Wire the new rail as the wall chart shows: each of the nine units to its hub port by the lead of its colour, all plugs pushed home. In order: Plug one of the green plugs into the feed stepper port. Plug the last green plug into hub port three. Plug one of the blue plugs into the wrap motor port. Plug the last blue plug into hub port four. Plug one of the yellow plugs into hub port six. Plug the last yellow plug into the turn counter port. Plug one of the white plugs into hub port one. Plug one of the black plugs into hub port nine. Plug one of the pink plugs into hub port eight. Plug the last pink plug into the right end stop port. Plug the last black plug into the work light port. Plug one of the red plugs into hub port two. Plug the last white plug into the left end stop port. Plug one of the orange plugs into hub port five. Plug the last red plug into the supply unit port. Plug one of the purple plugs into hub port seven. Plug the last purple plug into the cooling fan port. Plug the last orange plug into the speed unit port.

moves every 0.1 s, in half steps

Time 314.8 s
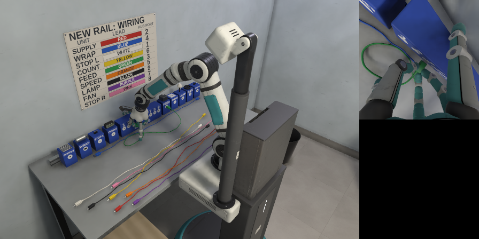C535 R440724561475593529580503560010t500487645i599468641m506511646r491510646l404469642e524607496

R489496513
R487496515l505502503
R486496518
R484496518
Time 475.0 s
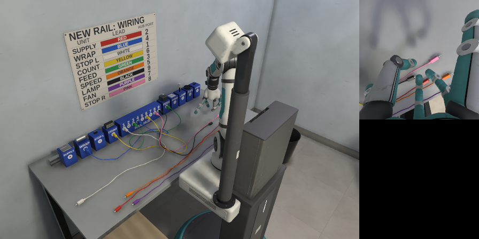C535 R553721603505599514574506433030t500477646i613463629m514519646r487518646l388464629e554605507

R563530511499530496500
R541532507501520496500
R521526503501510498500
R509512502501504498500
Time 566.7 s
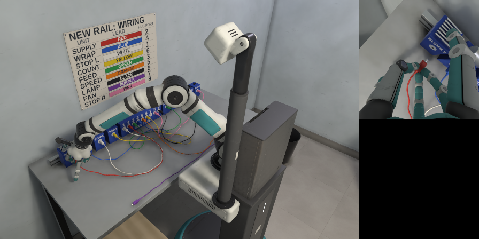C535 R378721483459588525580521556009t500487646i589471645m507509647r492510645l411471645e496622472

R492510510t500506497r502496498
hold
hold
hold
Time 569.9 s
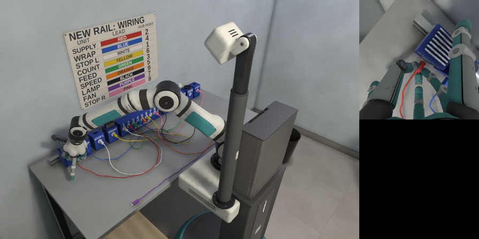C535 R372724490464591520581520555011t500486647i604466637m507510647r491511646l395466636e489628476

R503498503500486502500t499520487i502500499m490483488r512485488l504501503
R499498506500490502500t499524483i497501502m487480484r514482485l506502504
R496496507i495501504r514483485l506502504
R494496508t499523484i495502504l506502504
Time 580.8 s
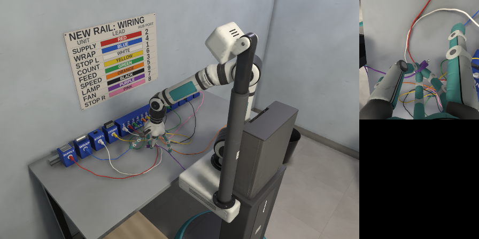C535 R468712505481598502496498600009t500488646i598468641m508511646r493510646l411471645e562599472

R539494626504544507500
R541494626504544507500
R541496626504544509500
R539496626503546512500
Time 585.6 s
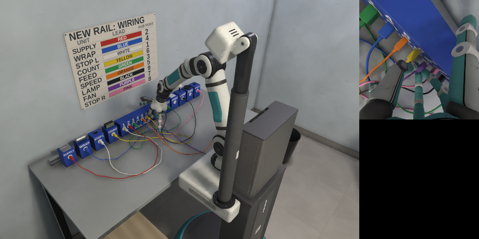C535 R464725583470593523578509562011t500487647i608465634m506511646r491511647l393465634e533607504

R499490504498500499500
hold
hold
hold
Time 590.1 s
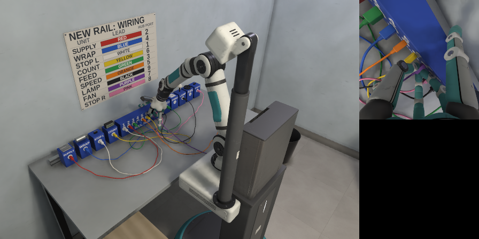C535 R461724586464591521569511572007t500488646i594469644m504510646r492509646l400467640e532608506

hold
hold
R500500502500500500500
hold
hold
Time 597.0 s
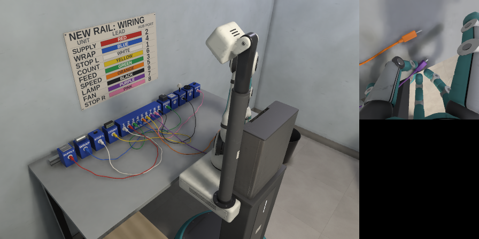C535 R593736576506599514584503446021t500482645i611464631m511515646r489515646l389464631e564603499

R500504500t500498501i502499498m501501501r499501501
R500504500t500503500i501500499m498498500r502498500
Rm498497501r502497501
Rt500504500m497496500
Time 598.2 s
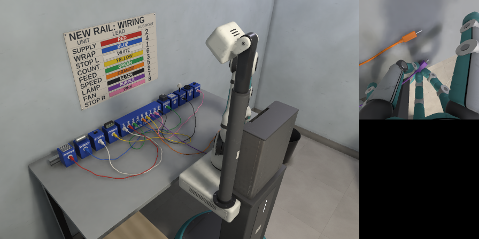C535 R593734576506599515584503446009t500487646i610464632m507510647r493510646l392465633e564602497

R500458498t500506497i494502505m496495497r503495498l506502505
R500460500i494502505l506502505
R500476500i494502504r503495497l506502504
Ri494502504l506502504
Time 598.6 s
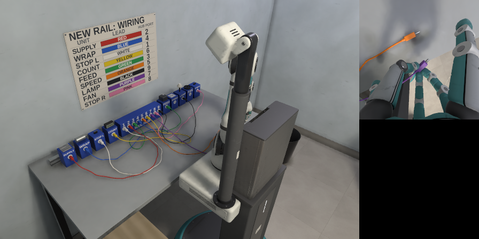C535 R593726576506599515584503446009t500487647i602467638m507510647r493510646l398467638e562601492

Ri494502504l506502504
Ri493502504l507502504
R500498502i493502504
R497484515500498500500
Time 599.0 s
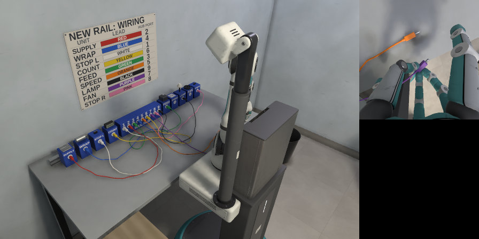C535 R593726576506599515584503446009t500487647i596469642m507510647r493510646l405469642e562601492

R493470531499492502500i495502503l504502502
R490464550499484506500
R484464568500476510500
R475466584503466514500
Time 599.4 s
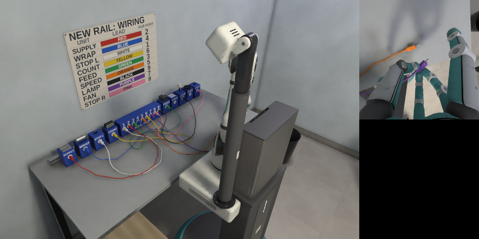C535 R591720585502599515588505453009t500487647i590471645m507510647r493510646l409471644e563602497

R466468597504456517500
R459474603507450521500
R451480603512448522500t500508495m496494496r504494496l501500501
R446486598515446521500t500509495m495493496
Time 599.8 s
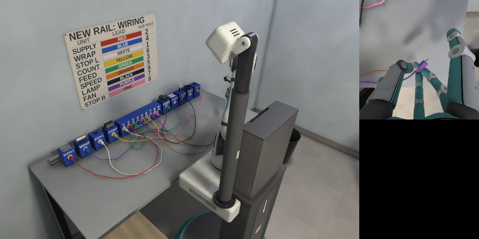C535 R581713609481597516597521491009t500487647i590471645m507510647r493510646l410471645e567608512

R438492593518446522500m495493495r505493495
R431496587522448521500
R423502583524450521500l500500499
R410508571526452521500t500509495
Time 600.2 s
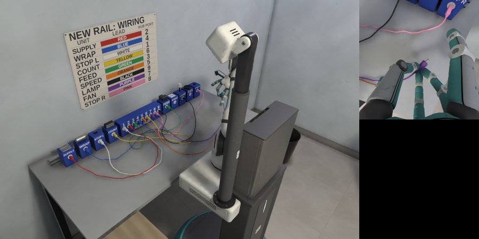C535 R565712629459590517588533533009t500487646i590471645m507510646r493510646l411471645e568617527

R402516561528456520500
R399522543523466517500
R406528527517476512500
R420532518512486507500
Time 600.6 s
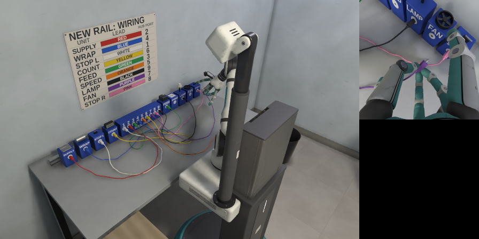C535 R543717640444581517571535561009t500487646i590471645m507510646r493510646l410471644e565625537

R435534512507494504500
R453530511t500508496m496495497r504495497l501500501
R468524512t500507496r503496497
R485512508m496496497
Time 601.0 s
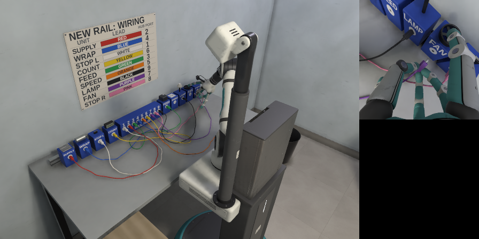C535 R532724643442580518568535564009t500487646i590471645m507510647r493510646l411471645e561629541

Rt500506497
hold
hold
R499498496
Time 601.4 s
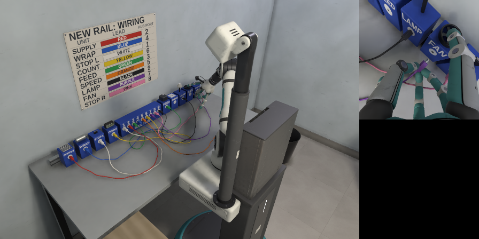C535 R532725644442580518569535564009t500487647i590471645m507510647r493510646l411471645e561629541

hold
R496498501t500505497i500500499m498496498r503497498l499500499
R489500507t500504498i503499498m498497499r502497499l496499498
R485502508502500501500t500503498i506498497m499498499r501498499l493498497
R487502507i508497496l492497496
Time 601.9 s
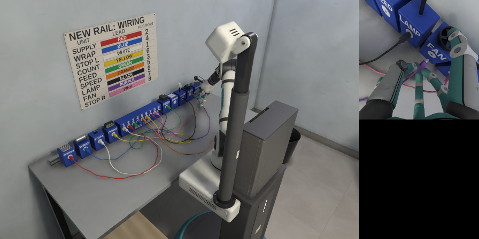C535 R530725645442579519568535564010t500487646i592470644m507511647r492511646l408470644e560630542

R493504504i507497496m498497498l493498496
R497510503i506498496l495498497
R498510500t500503499l496499497
Ri504499498m499498499l497499498
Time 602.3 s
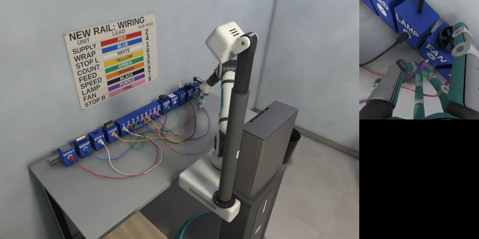C535 R528728646442579519568535564010t500487646i600468639m507510647r492511646l400468640e560632543

Ri503499498l497499498
Ri502499498l497499498
Rt500503499i502499498
Rr502499499l498499498
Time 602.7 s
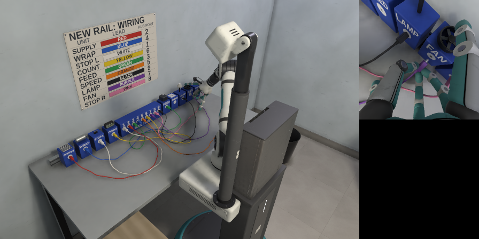C535 R528728646442579519568535564010t500486647i602467638m507511647r492511646l397467638e560632543

hold
R501496496i501500499
hold
hold
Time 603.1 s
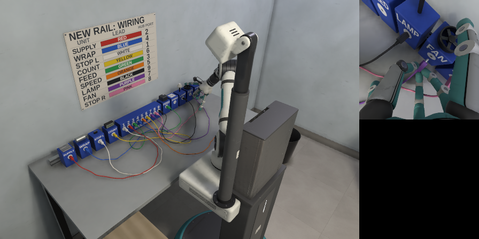C535 R528727646442579519568535564011t500487647i604466636m508511647r493511646l396466636e560631543

hold
R495500503501498506500
R492504508502498510500
R492502510502498508500
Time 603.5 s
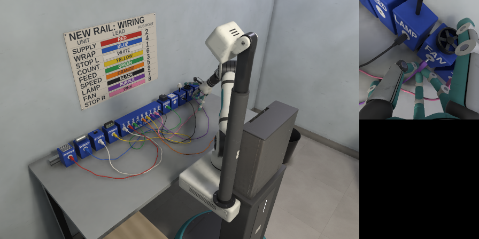C535 R527728647438576519566537565011t500487647i604466636m508511647r493511646l396466636e560633545

R492496508499500502500i501500500r501498499l499500500
R493490504495502495500
R496484501491504488500
R498482499488504484500
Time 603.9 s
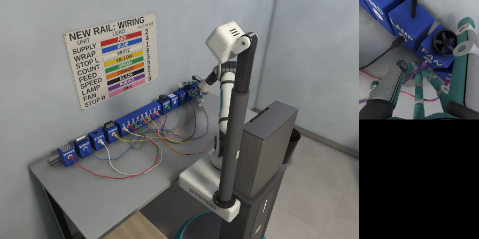C535 R527727648443580516569537562011t500487647i606466635m507511647r492511646l394466636e559634546

R496482501488504484500r501498499l499500499
R496482501488504484500
R496482501488504486500
R496488501492504492500r503499499l501500500
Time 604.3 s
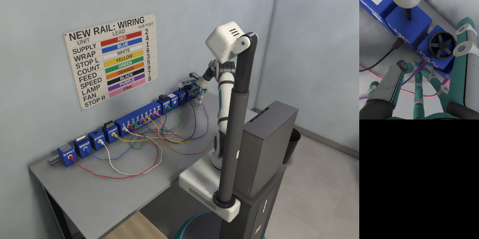C535 R526724649451587510574535557011t500487647i605466636m507511647r491511646l394466635e556635546

hold
hold
Rt500505497i501500499m498496498r504497498l499500499
R498498499502496500500t500512493i499500501m494490494r508491494l501500501
R498498500502494501500t500520486i497501502m489484488r512485488l503501503
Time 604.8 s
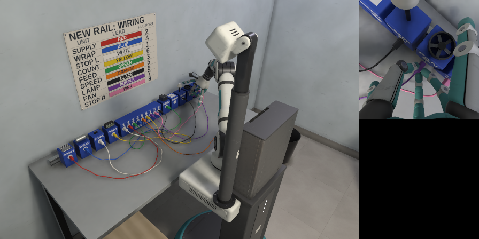C535 R526724649453588509575535557010t500488647i606466635m506511647r491511646l395466635e556636547

R496498501t500524483i494502504m487481485r515481485l505502504
R493498504i494502504l506502504
R489496507i493502504l506502504
R489496507i493502504l507502504
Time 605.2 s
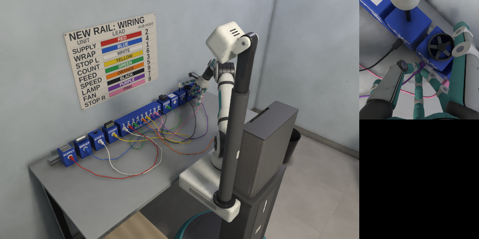C535 R526724649452587508573535558008t500489646i600468639m505510646r491510646l400468639e556637548

R489498507i493502504r516482484l507502504
R488500509t500522485i493502504m490481486l506502503
R486500510r517481484l506502503
R484500510
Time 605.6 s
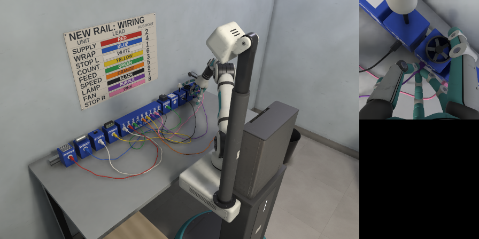C535 R525724650452587508573535558008t500489645i591470644m504510646r491510646l408470644e555638548

hold
R489498507t500523484m490481485r515482485
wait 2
R498500500500500500500
hold
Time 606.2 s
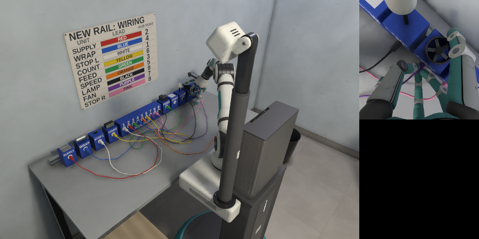C535 R525724650452587507573535558008t500489645i590471645m504510646r490510646l411471645e555639549

hold
R496498501
R500498498500500500500
hold
hold
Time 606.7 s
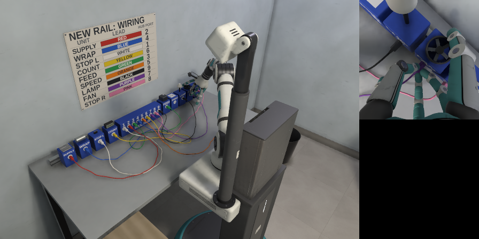C535 R525724650452587507573535558008t500489645i590471645m505510646r491510646l411471645e555639549

hold
hold
R501498498
Rm488481485
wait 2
R498496500t500514491m492488491r509489492
R493496504502502500500t500503499m499498499r502498499
R489496507t500499500m501500500r500501500
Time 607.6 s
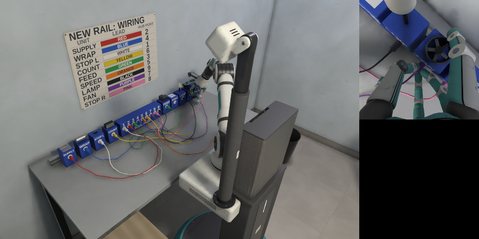C535 R525724650452588508574535558011t500488646i590471645m504511646r489511647l411471645e555638548

Rm501500500
Rt500499499m502500500r501500499
Rm502501500
R498498499t500496500m504503500r498502499
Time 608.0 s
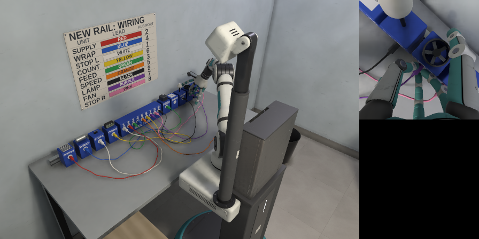C535 R524724651452587508574535558014t500486646i590471645m506512646r489513647l411471645e555639549

Rt500496500m504504500
Rm503503500r498502499
Rt500499500
Rt500501500m503503501
Rr501499500
R501496498
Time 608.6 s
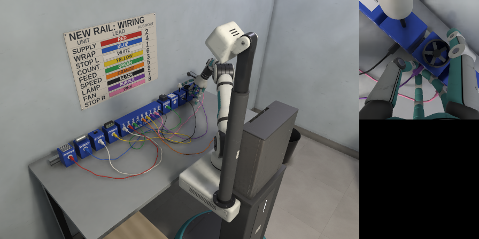C535 R523724651452587508574535558019t500483646i590471645m507514645r487515646l411471645e555639549

R501490498m504502502
R505482495t500497500i509497495m507505501r499501500l490497495
R508472490t500496501i513496492m508504502r499502500l487496492
R509464485500502500500t500496501i516495489m508504501l484495490
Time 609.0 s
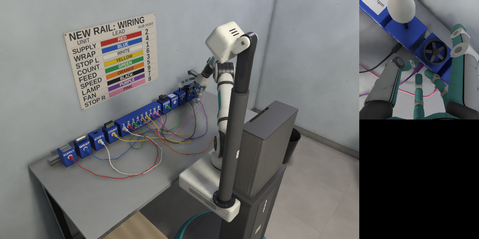C535 R525720650452587509574535558026t500481646i599468640m513518647r487516646l401468640e555637547

R512460481495510497500t500496501i513496491m507504501r499503500l488496491
R517462475490518494500i510497492m501501500r499502500l490497492
R519470469487528491500i507498494m498499500l493498494
R523482461485538487500l495498496
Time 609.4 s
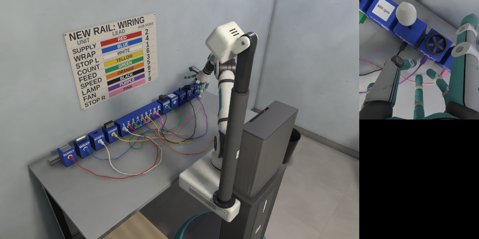C535 R528714646457590509582535545031t500478647i609465633m516520647r486518646l390465632e555630542

R530488454482544484500
R539494447482550484500
R545498440484552483500
R551502432486554483500m499500500
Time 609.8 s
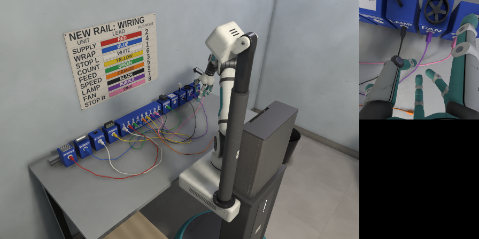C535 R537713635472595510596528507030t500477647i609465633m514519647r486519646l387463629e555620532

R558506426487554482500
R563508421489554482500
R570512415492556483500
R575514412494554483500
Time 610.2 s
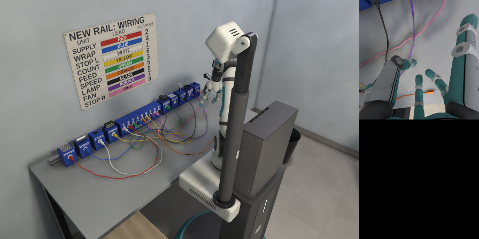C535 R553716615490599512591513460030t500477647i609465633m513519647r486519646l387463629e556610518

R577516411496552484500
R574520414499548486500
R567522420501540487500
R561522430502534489500
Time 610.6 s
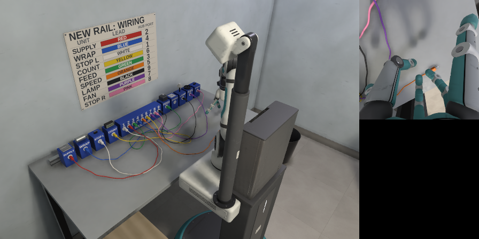C535 R568720599503599513575506434030t500477647i609465633m513519647r486519646l387463629e558604505

R552522444500526492500
R539524458501520494500
R526524471501512496500
R514520482499506496500
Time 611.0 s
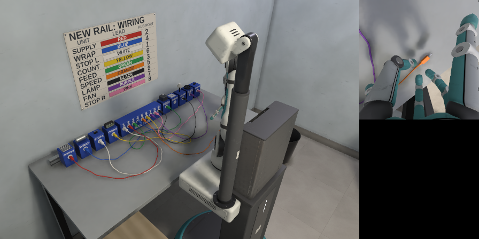C535 R577726589509599513563504423030t500477647i609465633m513519647r486519646l387463629e559603501

R506510492
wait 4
R500500500
hold
R500500500
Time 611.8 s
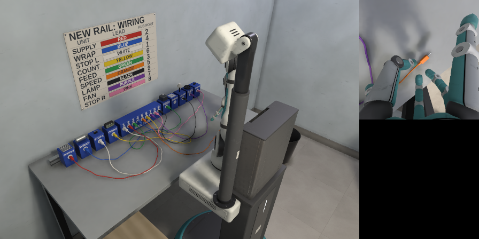C535 R578727589510599512563503422030t500477647i609465633m513519647r486519646l387463629e559603501

hold
hold
R511516502500508500500t500502500m499498500
R522534505500514500500t500503500m498497500r502497501
R517540504500510500500t500504498i503499497m498497498r502498499
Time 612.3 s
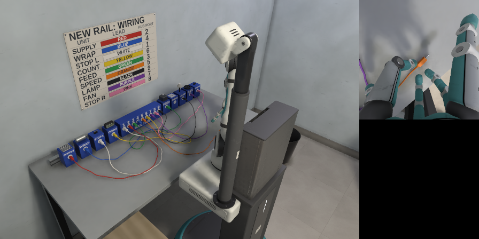C535 R580731589511599511558503419028t500479647i609465633m513518647r486518647l387463629e560604505

R509534502t500502500m499498500r501499500
R502522500m500499500r501499500
R500512498t500503499m498497499r502497499l501500501
R500504498t500501500m499499500r501499500l500500499
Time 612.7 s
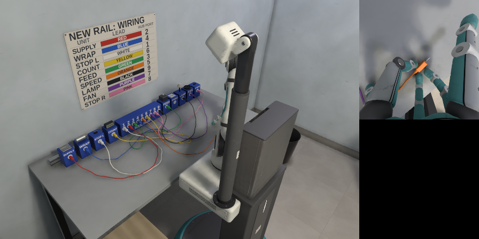C535 R581736590511599511557503418021t500482646i609465633m511515646r489515646l388463630e561606509

R500504500t500504500m497497500r502497500
R500504500t500503501m498497501l499500499
Rt500504500m497496500r501498501
Rt500505500m497496500r501498501
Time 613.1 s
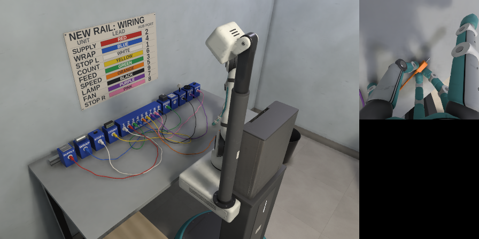C535 R581736590511599511557503418013t500486647i609465633m508512647r492512645l390464632e561606509

Rt500505500m497495500
Rt500500499m500499500r501498501
Rt500503498m498497498r500499500
R500498500t500507496i501499499m496494496r502497498l501500500
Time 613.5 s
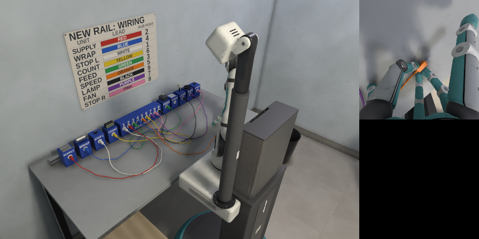C535 R581736590511599511557503418011t500487647i609465633m508511647r492511646l389464631e561606509

R500488500t500511494i498501502m494492494r503495496l504501503
R500474500i495501504l506502505
R500464500t500507497i493502505m496494496r502496498l505502504
R500460498i494502505l503501502
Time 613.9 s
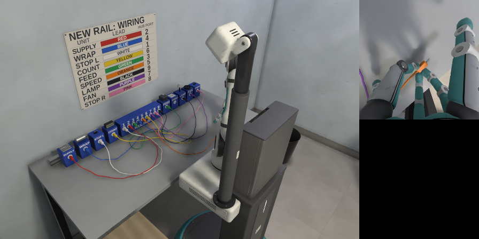C535 R581731590511599511557503418010t500488647i603466637m507511647r492511645l399467639e561605506

R500460498i494502504l502501501
R500474500t500507496i494502504
Ri496501503
Ri496501502l497499498
